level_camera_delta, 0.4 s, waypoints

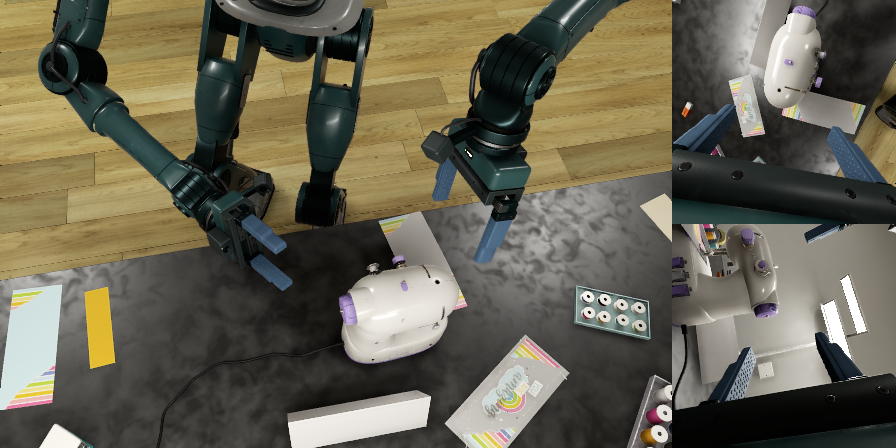R -54 737 343, 69 -24 -68, -8 -96 26, 72. L 184 625 355, -9 94 -34, -29 30 91, 110. Camera 897, 3 87 49, 100 -4 0

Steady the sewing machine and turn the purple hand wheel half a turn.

R490498510500500500500 L500498500500500500500
